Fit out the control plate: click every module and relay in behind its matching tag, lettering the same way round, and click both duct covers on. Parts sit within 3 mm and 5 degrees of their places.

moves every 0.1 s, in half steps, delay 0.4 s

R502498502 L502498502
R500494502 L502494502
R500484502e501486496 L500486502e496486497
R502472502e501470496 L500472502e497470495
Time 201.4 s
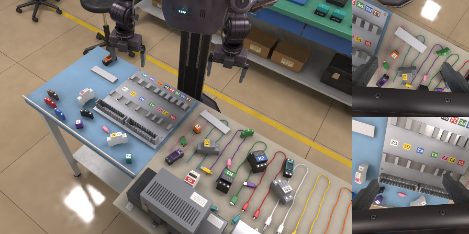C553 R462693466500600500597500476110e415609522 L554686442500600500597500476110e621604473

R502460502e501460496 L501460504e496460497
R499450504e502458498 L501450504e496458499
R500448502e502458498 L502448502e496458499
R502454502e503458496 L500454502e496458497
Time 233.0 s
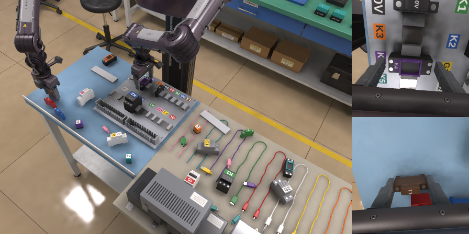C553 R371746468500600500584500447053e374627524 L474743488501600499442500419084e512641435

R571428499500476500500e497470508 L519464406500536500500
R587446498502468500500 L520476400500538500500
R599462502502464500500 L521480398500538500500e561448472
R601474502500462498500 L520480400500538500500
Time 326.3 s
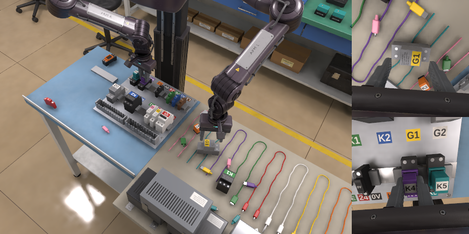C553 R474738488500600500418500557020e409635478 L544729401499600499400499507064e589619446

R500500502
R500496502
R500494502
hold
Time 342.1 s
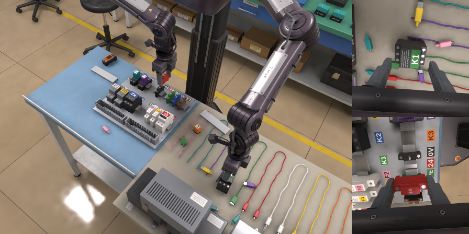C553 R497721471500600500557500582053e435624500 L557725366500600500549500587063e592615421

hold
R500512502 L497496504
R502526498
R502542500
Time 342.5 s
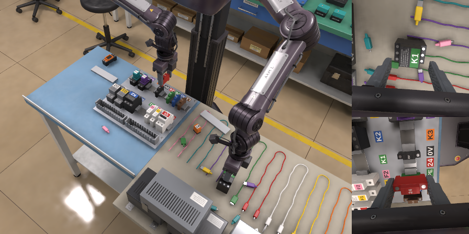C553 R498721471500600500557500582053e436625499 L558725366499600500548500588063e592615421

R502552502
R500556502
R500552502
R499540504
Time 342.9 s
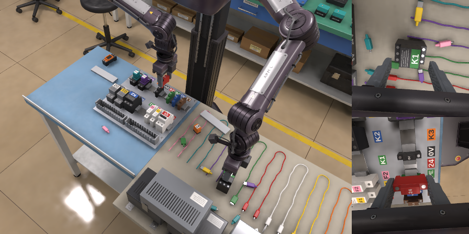C553 R498724471500600500557500582053e437626499 L558725366500600500549500587063e592615421

R499528504
R500524502 L501498504
R500520502
R500518502
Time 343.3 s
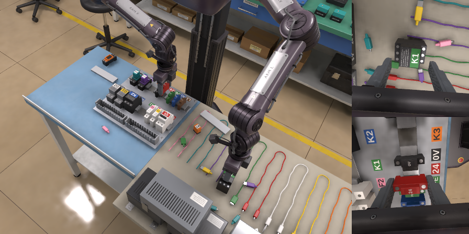C553 R498736471500600500557500582053e439633499 L558725366500600500549500587063e592615421

R499520504
R497520504
R497522504e507506497
R497526504
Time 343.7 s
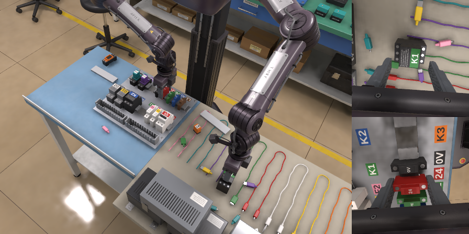C553 R498742471500600500557500582053e440637500 L558725366500600500549500587063e592615421

R497530504
hold
hold
R497518504
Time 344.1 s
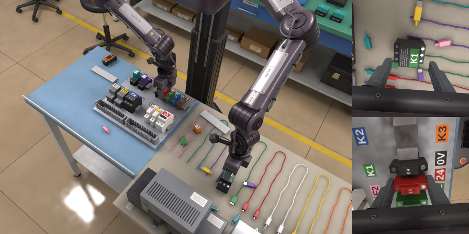C553 R498744471500600500557500582053e441637499 L558725366500600500549500587063e592615421

R497508504
R497502504
R497498504
R497496504
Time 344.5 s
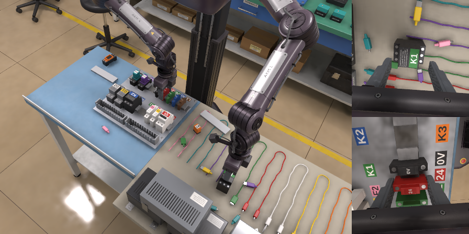C553 R498744471500600500557500582053e441637499 L558725366500600500549500587063e591616421

hold
hold
hold
R497496504500500500514 L500508502
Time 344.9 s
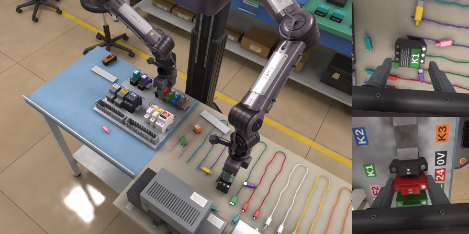C553 R498744471500600500557500582053e441637499 L558726366500600500549500587063e592616421

L500520502
L499534504
L500542502
L499540504
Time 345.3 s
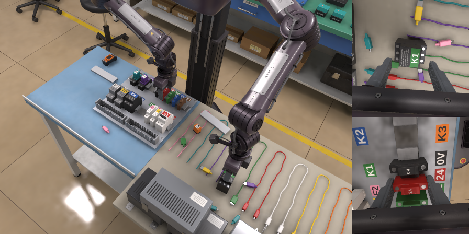C553 R498744471500600500557500582053e441637499 L558725366500600500548500587063e592616421

L499530504
L499518504498502500500
L502510502
L502504502500500500500
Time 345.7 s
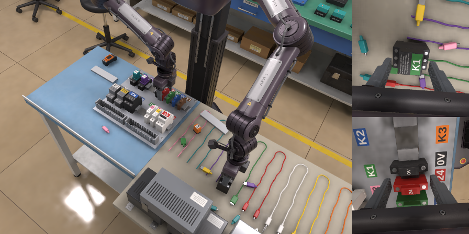C553 R498744471500600500557500582067e441637500 L558734366500600500549500587063e589620421

hold
hold
L499496504500500500460
L499496504500500500460
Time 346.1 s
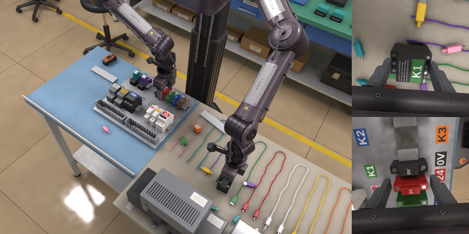C553 R498744471500600500557500582067e441637500 L558738366500600500549500587063e587623420

L499498504500500500460
hold
L499498504498500500460
L499496504498500500460
R500496502 L500494502500500500490
R500486502 L500484502500500500490
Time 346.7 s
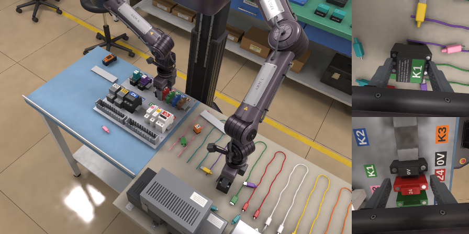C553 R498744471500600500557500582067e441637499 L558738366500600500549500587052e587623420

R497472504498500500525 L499466504500500500490
R495452507 L501442506
R484438512 L496422510
R455448527500502500500e455460525 L478416525
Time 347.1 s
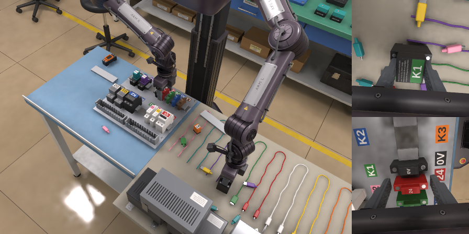C553 R498743471500600500557500582067e441637499 L558738366500600500549500587043e587623420

R424468542e438462547 L458422546500502500500
R410488552502504498500 L439442563
R408500556 L425464573500502500500
R409504558500504500500 L422480579
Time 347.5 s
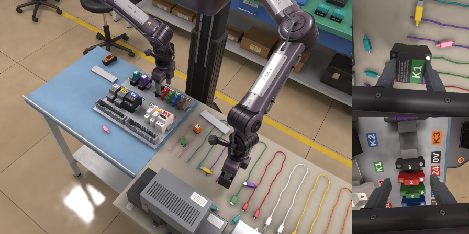C553 R495732472500600499557501582068e437632501 L557725367500600500549500587043e592616421

R413506561 L422488579500502500500
R416506565500504500500e453480590 L424490579500504500500
R416506569500504500500e460478595 L422490579e455496489
R418506570500504502500e467486602 L422490579500502500500e447494489
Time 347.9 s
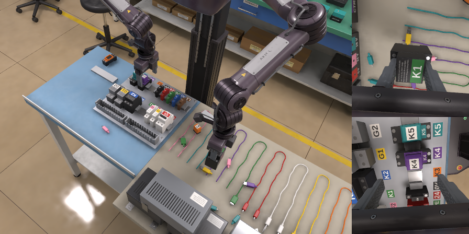C553 R476730483501600500559500580092e421626515 L543714380500600499550501586043e595610422

R421506572500504500500e477500616 L422490579500504500500
R425506577500504500500e486502623 L422490581
R424506579500504500500e500504626 L422490579502502500500
R428506580500504500500e509496619 L424490579502504500500
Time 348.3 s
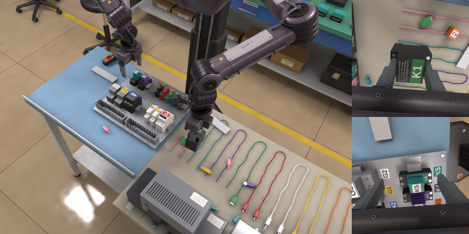C553 R457731497500600500562500579092e410621536 L526713397500600499552501585043e589609421

R432504580e519490606 L425490577
R444504572500502502500e524494591 L425490575500502502500
R456504562500504502500e525498573 L425492577500502500500
R468502545 L425490577500504500500
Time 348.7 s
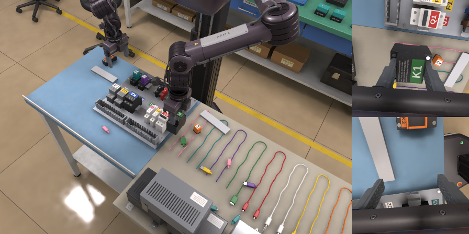C553 R439733514501600500564500577092e407621564 L508711415500600500554500584043e576609419

R481500529 L427490573
R492500513 L434494566500502502500
L449502554
L468510535
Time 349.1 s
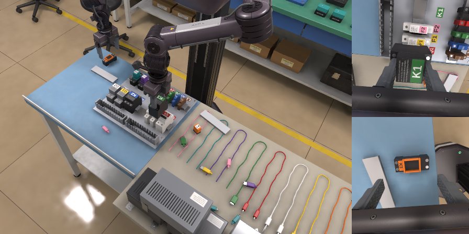C553 R427734529500600499566500575092e412620586 L490710432501600500556500583043e559610420

L485516518500502500500
L497510506
L504502503
hold
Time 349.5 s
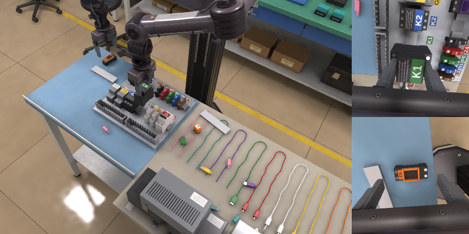C553 R425734532500600499566500575092e414619590 L476710445500600500557500582043e543612426

hold
hold
hold
R504498501 L504496499
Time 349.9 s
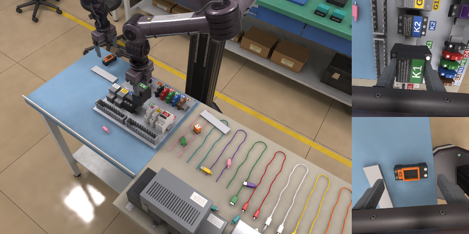C553 R425734531500600499566500575092e414619590 L475712447500600500558500582043e540614427

R504496499 L505498497
hold
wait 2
L504508503
L504524503502500502500
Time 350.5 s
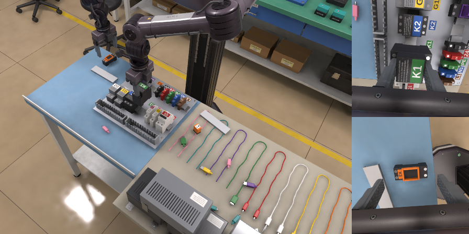C553 R426734531500600499566500575092e414619590 L475712446500600500558500582043e540614427

L504542501
L504552499
L504554503
L502550502
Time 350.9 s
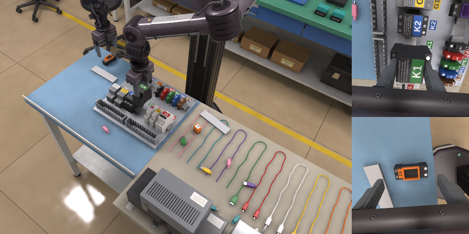C553 R426734531500600499566500575092e414619590 L475714447500600500558500582043e540614427

L502538500
L504528501
L504522501
L502518500
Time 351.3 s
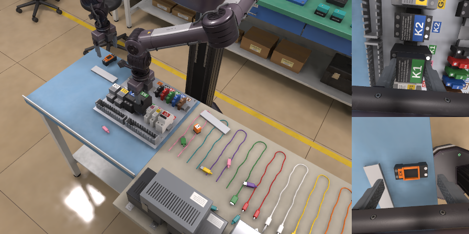C553 R426734531500600499566500575092e414619590 L475726447500600501558500582043e539621428

L502516500
L504516503
L504516501
L504522501
